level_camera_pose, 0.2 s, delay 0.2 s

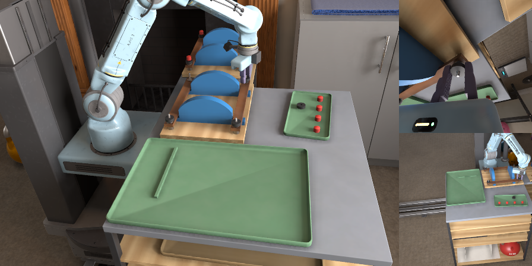R 128 594 1164, 0 100 0, 57 0 82, 25. Base. Camera 654, -4 58 82, 100 6 0
R532649541500600500557500582025 B500500500

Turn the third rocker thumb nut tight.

R534649538500600500600500506000
